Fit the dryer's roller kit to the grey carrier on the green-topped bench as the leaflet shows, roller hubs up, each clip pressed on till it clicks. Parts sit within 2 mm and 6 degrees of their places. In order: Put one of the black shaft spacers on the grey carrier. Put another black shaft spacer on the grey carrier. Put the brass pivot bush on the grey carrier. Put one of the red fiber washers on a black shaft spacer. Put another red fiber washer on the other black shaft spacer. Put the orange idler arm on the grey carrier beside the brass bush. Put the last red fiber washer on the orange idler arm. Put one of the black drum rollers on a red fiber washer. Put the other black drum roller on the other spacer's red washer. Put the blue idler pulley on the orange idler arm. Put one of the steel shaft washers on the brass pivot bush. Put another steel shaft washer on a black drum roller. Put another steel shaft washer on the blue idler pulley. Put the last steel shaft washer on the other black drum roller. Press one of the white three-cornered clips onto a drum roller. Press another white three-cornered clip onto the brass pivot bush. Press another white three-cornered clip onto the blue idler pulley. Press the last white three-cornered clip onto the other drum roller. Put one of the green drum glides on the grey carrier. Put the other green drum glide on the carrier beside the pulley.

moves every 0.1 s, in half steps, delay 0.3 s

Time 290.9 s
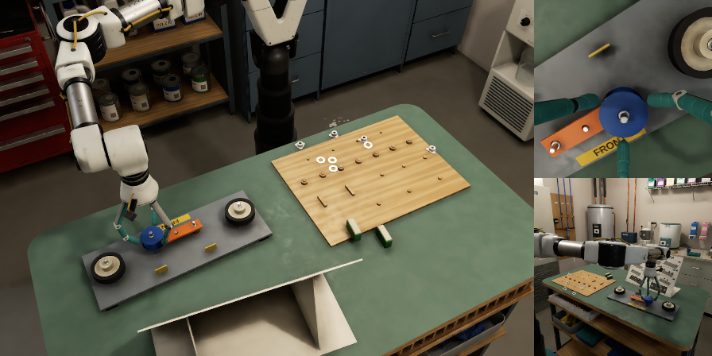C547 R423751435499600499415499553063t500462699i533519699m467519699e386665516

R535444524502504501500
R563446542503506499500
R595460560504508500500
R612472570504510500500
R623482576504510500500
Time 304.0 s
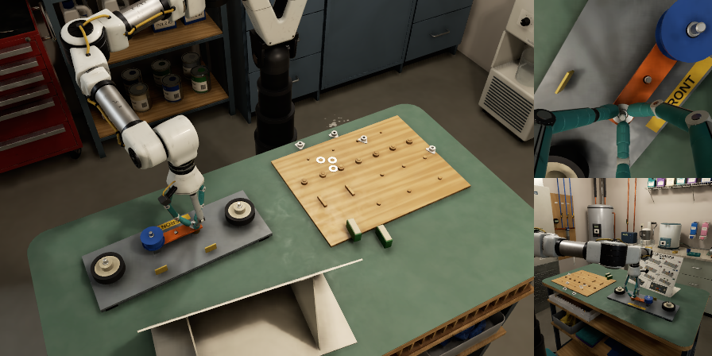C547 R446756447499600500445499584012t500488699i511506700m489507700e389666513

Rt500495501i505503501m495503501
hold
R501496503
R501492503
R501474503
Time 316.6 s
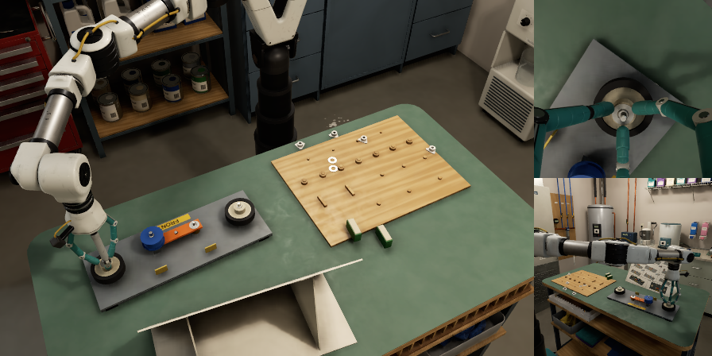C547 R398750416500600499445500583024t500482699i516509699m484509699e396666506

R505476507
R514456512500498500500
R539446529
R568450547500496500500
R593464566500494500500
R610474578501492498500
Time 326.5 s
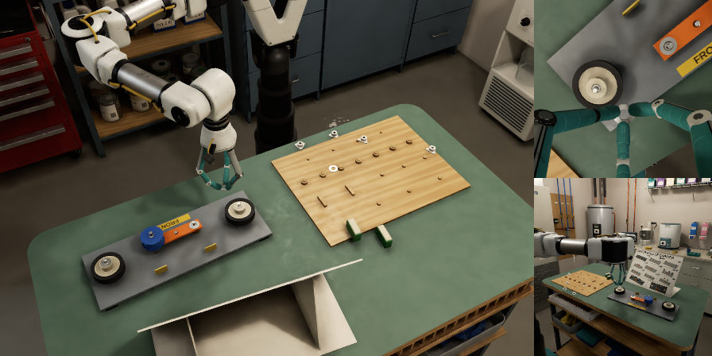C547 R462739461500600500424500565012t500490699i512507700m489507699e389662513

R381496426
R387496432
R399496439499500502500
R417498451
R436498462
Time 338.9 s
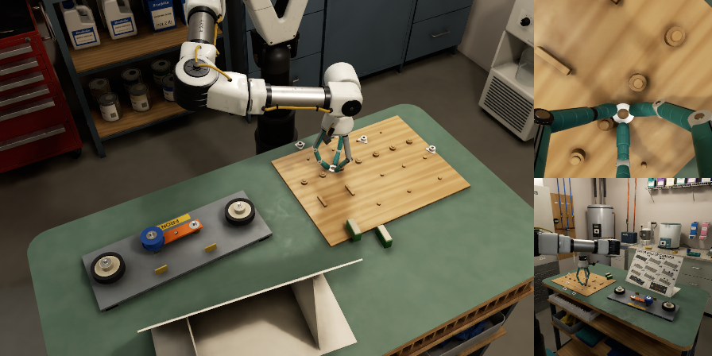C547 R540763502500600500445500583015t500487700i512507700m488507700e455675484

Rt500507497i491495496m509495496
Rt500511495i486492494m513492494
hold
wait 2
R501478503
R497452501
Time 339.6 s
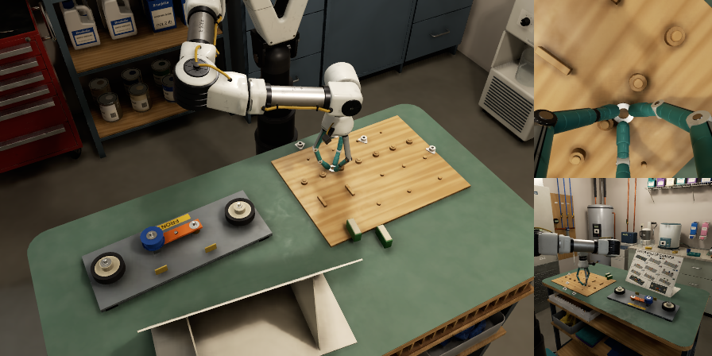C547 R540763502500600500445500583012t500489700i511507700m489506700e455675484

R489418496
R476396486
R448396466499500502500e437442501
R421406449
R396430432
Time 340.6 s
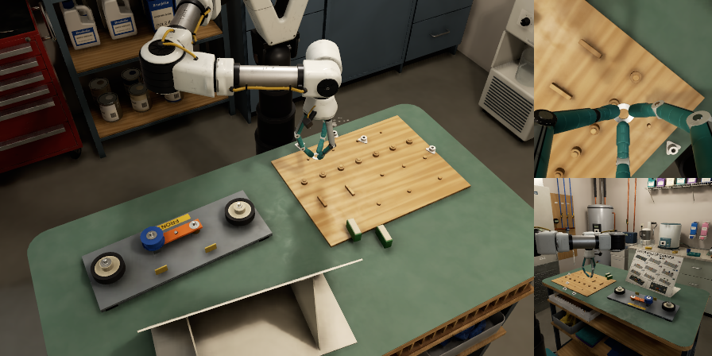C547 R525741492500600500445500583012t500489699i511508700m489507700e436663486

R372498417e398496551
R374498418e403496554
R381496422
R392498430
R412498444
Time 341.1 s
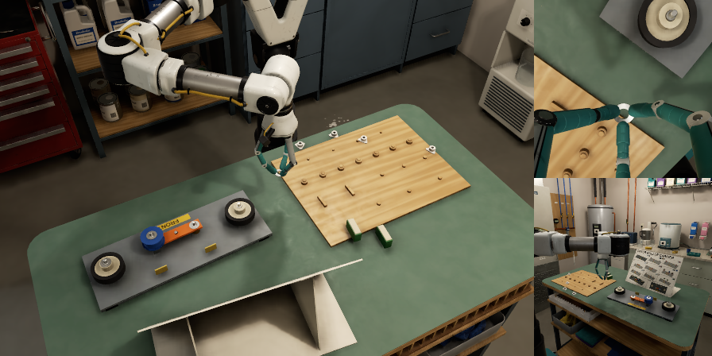C547 R497740473500600500445500583012t500489699i511508700m489507700e409662496

R433496456
R460496473
hold
hold
R499498502
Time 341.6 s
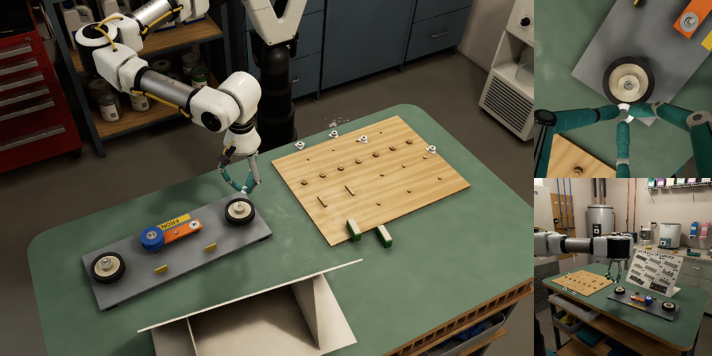C547 R479740461500600500445500583012t500489699i511508700m489507700e401662502

hold
hold
R498508499
R497520494
R496530491
R498532492
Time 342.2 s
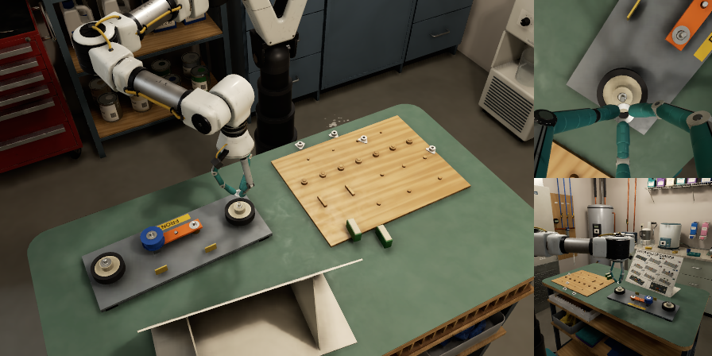C547 R476740459500600500445500583012t500489699i511508700m489507700e399662503

R499528497
R500524500
R501520503
R501518503
R501516503
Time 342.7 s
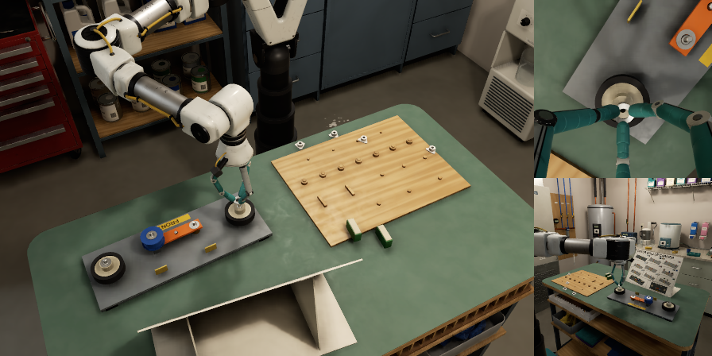C547 R475746457499600500445500583012t500489699i511508700m489507700e400664503

R501514503
hold
R503504504
hold
R501500503
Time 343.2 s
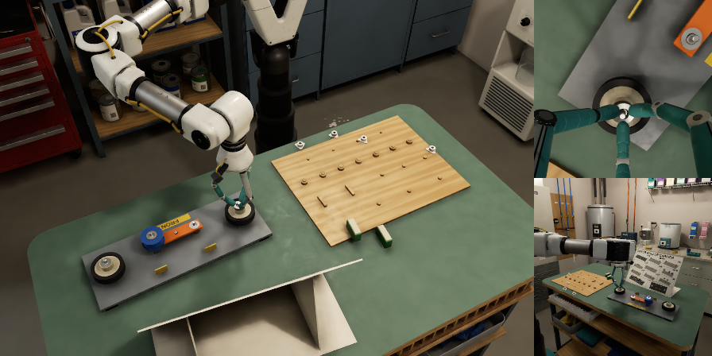C547 R475749457499600500445500583012t500489699i511508700m489507700e400665503

hold
hold
Rt500509497i489492495m512493495
Rt500502498i495496497m506497497
Rt500495500i502500499m498501499
Rt500493500i505502500m495503500
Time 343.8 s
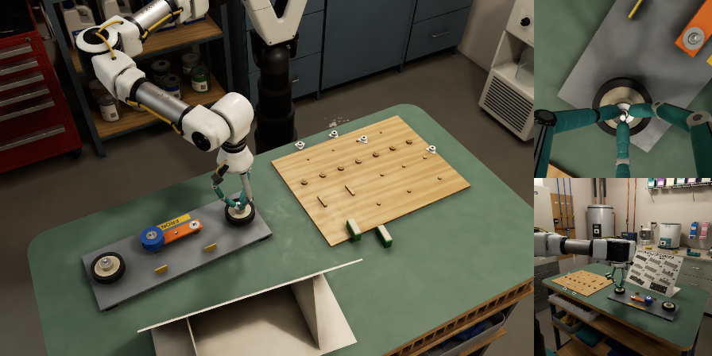C547 R475750457500600500445500583012t500489699i511508700m489507700e400665503

Rt500492501
Rt500496501
Rt500499500
Rt500501500
hold
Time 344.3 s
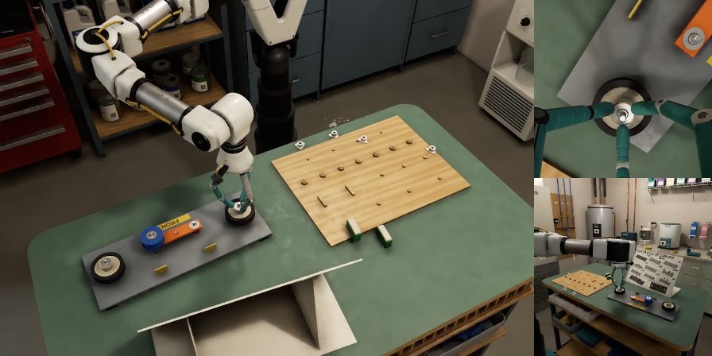C547 R475750457500600500445500583024t500481699i516509699m484509700e400665503

hold
R506476506500498500500t500498500i502501500m498501500
R516456509500496500500
R546444521500492500500m499501500
R576450536500488500500e535482474
R607464551500484500500
R624476561500482500500
R634484564500482500500
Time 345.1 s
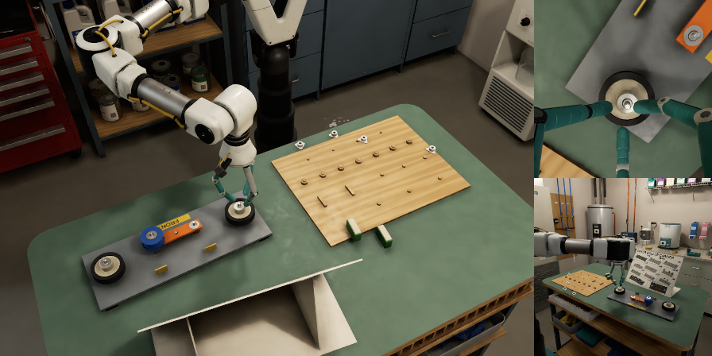C547 R479744459500600500443500582028t500480700i518510700m482510700e401664502

R637490566500482500500
R640494565500482500500
R639498567500480500500e610500456
R639498567500480500500e618498461
R639498567500480500500
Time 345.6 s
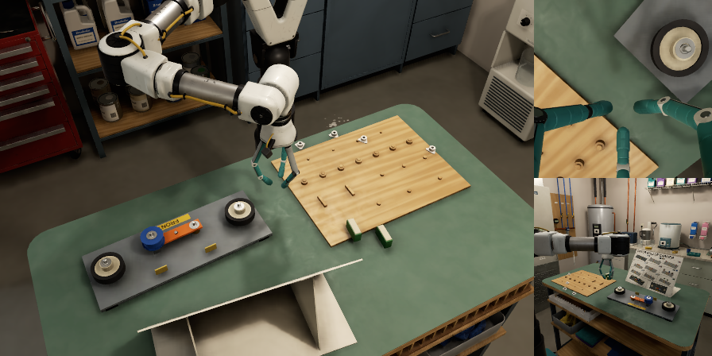C547 R506741471500600500432500574028t500480700i518510700m482510700e420663491

R640496565500480500500
R639498567501480498500
R639498567501480498500
R639498567499480497500
R639498567498482499500
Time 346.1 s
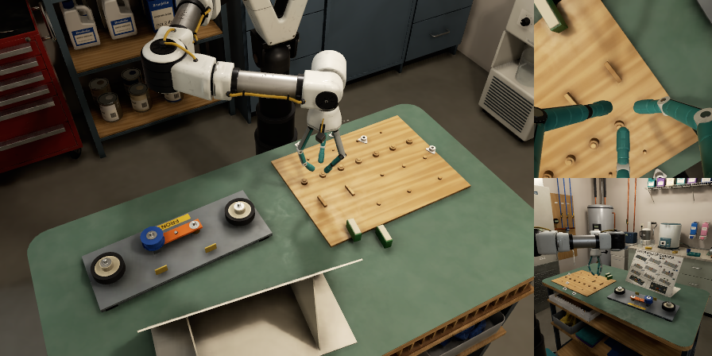C547 R531741482499600500424499565028t500480700i518510700m482510700e441662485

R639498567498482499500
R639498567500482500500e634498518
R639498567501480498500
R637498566499480497500
R639498567499480497500
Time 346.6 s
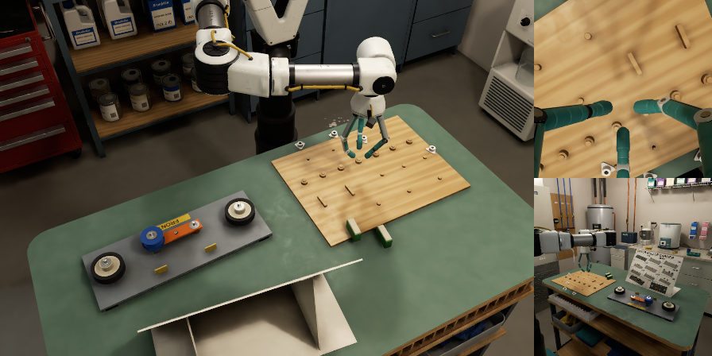C547 R559741494499600500416499554028t500480700i518510700m482510700e469664484

R639498567498480499500
R639500567498480499500
R637506566498480499500
R635514567499480497500
R622528560499482497500
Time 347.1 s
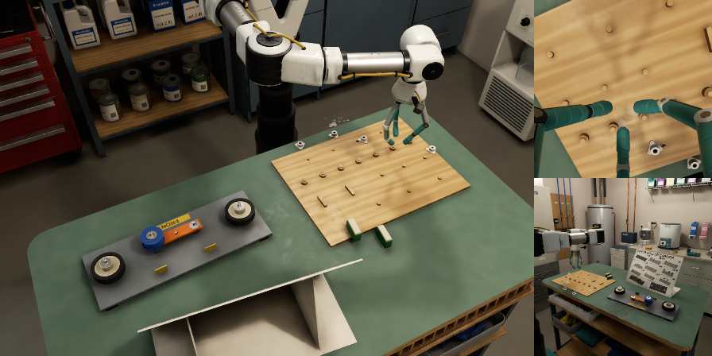C547 R586741506499600500409499542028t500480700i518510700m482510700e496663491

R604540552499484497500
R573548537
R546548524
R523536513
hold
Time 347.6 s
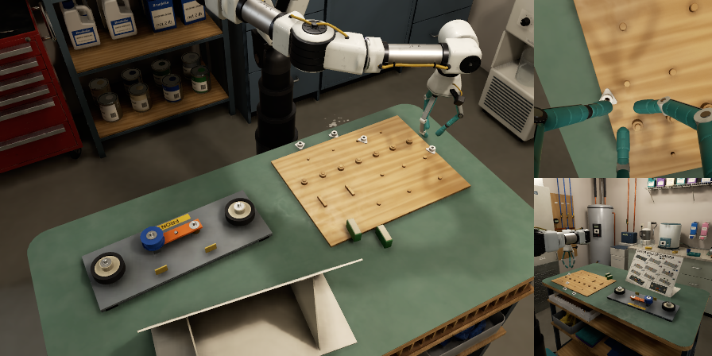C547 R611746518499600500405499531028t500480700i518510700m482510700e521666506

hold
hold
hold
hold
hold
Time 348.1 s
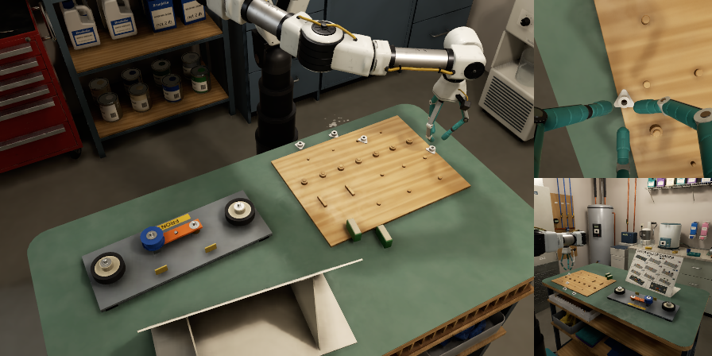C547 R615751520500600500404500529028t500480700i518510700m482510700e526670511

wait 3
R496510503
R495522502
R495536502
R495542502
R496544503
R498544503
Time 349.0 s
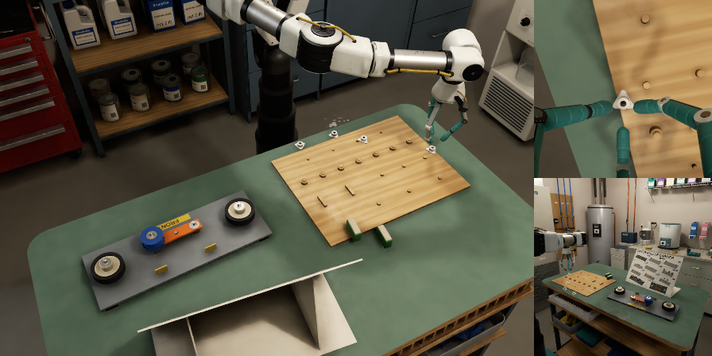C547 R615753520500600500404500529028t500480700i518510700m482510700e526671511

R499536502
R499524502
hold
hold
hold
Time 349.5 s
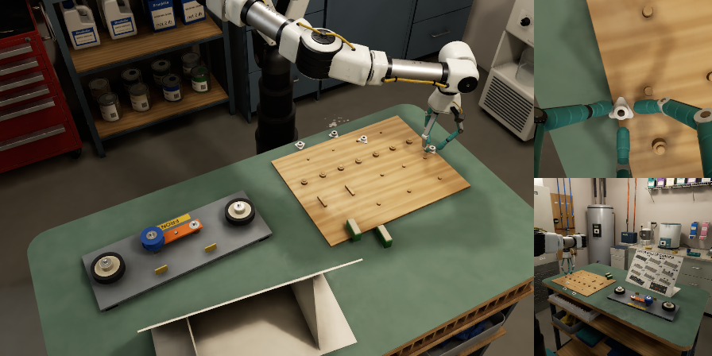C547 R614762520500600500404500529028t500480700i518510700m482510700e526675512

hold
Rt500505500i495497500m505497500
hold
Rt500505500m505497500
Rt500505500i495497500m505497500
Rt500505500m505497500
Rt500505500i495497500m505497500
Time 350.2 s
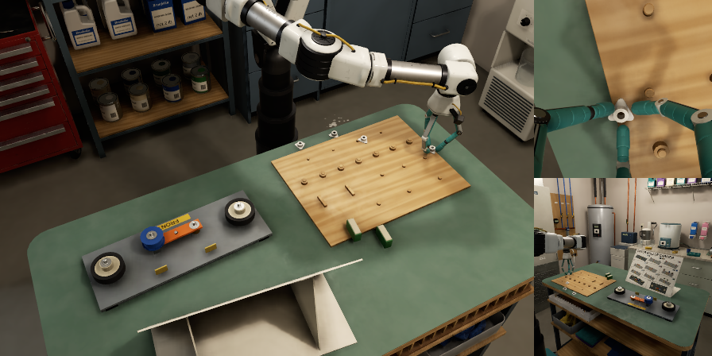C547 R614763520500600500404500529020t500484700i514508700m486508700e526676512

Rt500504499i495497498m505497498
Rt500508496i489494495m511494495
Rt500513494i484490492m516490492
Ri484491493
hold
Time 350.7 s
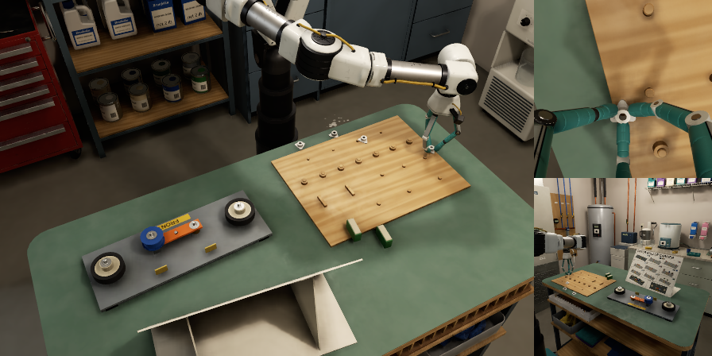C547 R614763520500600500404500529013t500487700i511507700m490506700e526676512

Rt500512496i485491494
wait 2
R499474502
R497448501500498500500
R489416496
R471398491500496500500
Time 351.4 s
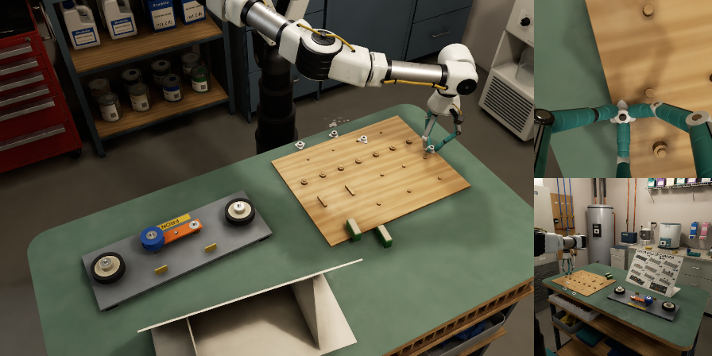C547 R614763520500600500404500529011t500488699i510506699m491506699e526676512

R440398476501496503500
R409408462501494503500i486490493m514490493
R383432450
R367452446501494503500
R360472442
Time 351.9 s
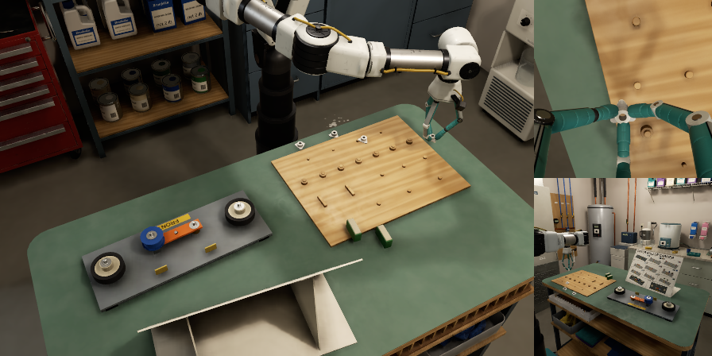C547 R609747517500600500404500527011t500488699i510506699m491506699e518666504

R356486442501494503500
R356494442
R356498442501494503500
R358498443501494503500
R359498441501494503500
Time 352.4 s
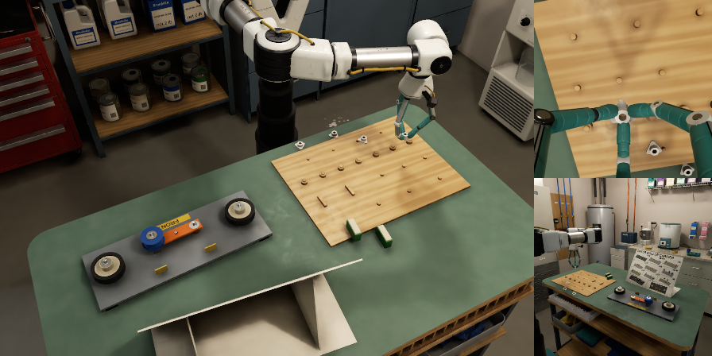C547 R583739506500600500403500524011t500488699i510506699m491506699e492662489

R359498441501494503500i486490494m513489494
R359498441
R358498443501494503500
R358498443
R357498440501494503500
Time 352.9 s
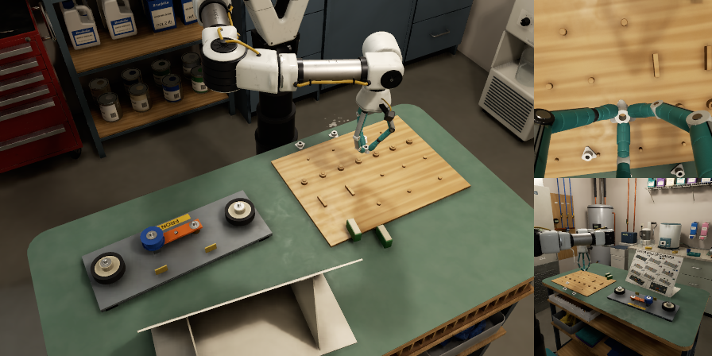C547 R554739494499600500402499520011t500488699i510506699m491506699e464662483

R357498440e357494523
R359498441499494502500
R359498441499494502500
R359498441499494502500
R358498443501494503500
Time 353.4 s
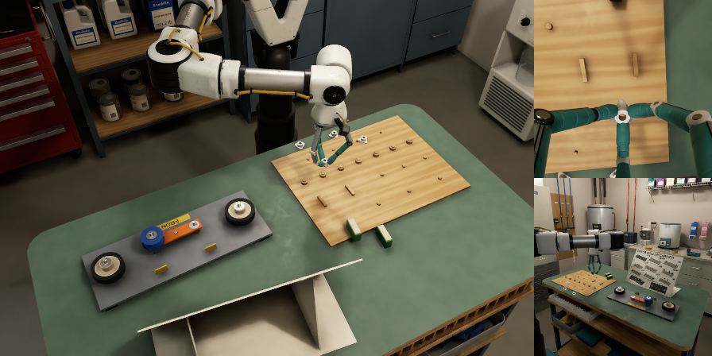C547 R525739481499600500401499517011t500488699i510506699m491506699e435662486

R358498443
R360496442501496503500
R370496445499496502500
R382496452499496502500
R404498462499496502500
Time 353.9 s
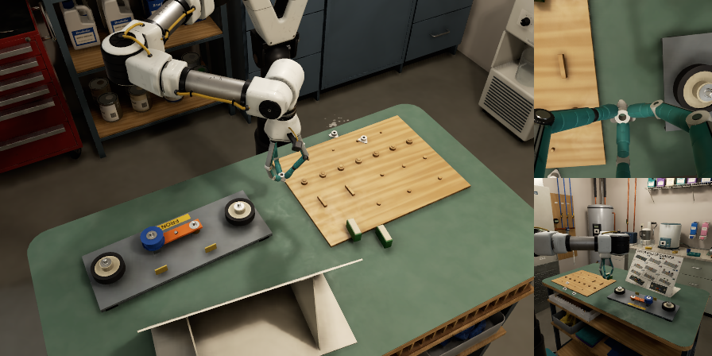C547 R500739471498600500401498513011t500488699i510506699m491506699e416662493

R424498471e457494531
R452498482
hold
hold
hold
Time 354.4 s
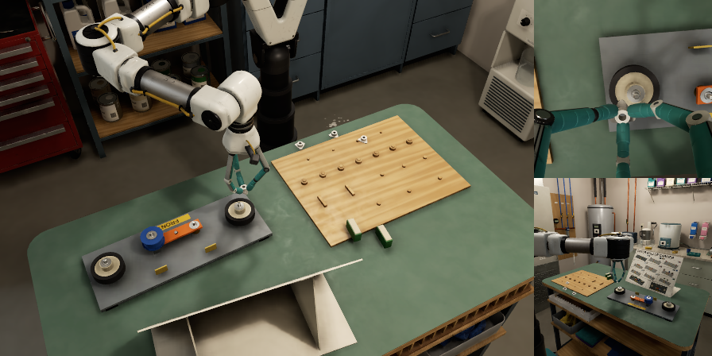C547 R477739461498600500401498511011t500488699i510506699m491506699e401662502

hold
Ri487489494m513488494
hold
R503496502
R505496503
hold
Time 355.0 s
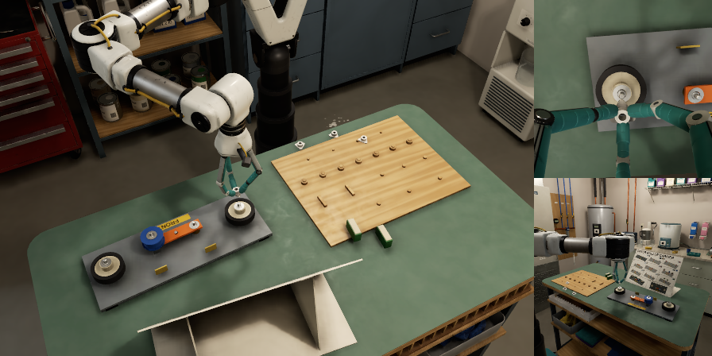C547 R474739460497600500401497511011t500487699i510506699m490505699e399661504

hold
hold
hold
R502510497499502497500
R502522492500504496500
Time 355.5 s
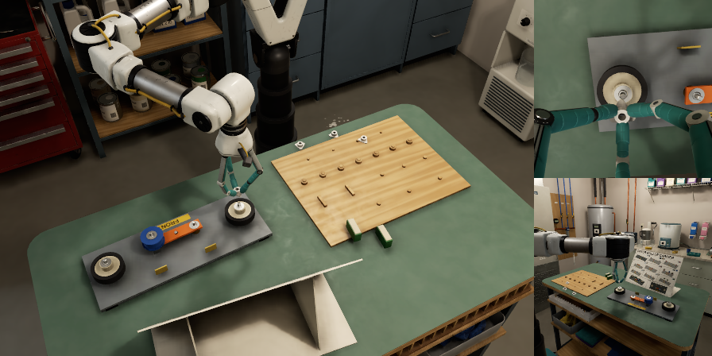C547 R474739460497600500401497511011t500487699i511505699m490505699e399661503

R501532489500504496500
R501532489500504496500
R501530494
R501526498499500497500
R502522501
R501518503
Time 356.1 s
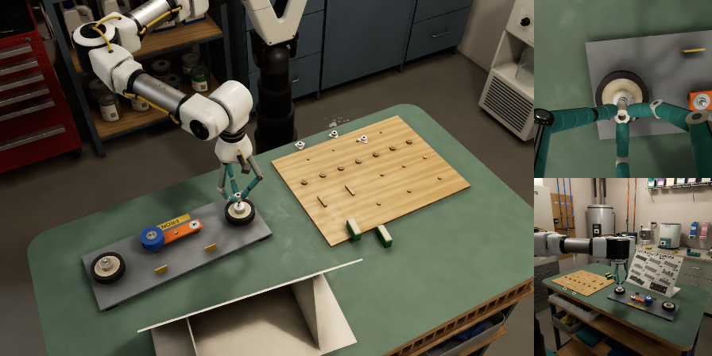C547 R475744458500600500401500513011t500487699i511505699m490505699e399663503

R501512503
hold
hold
hold
hold
